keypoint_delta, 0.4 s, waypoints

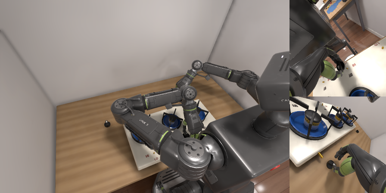R 286 740 687, 0 100 -1, -75 0 -66, 27, tips 15 26 124, 23 68 125, 6 68 125, -10 40 66, -21 39 59. L 233 656 339, 1 100 0, -37 1 93, 30, tips 15 -24 124, 24 -70 125, 6 -69 125, -10 -43 56, -22 -42 51. Base. Camera 799, 3 74 67, 100 -3 0

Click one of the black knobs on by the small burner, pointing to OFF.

R499500500497500497504500503t500500500i500500500m500500500r500500499l500501499 L499505500506500485495500513t501487497i499506498m500506498r500500500l500500500 B500500500
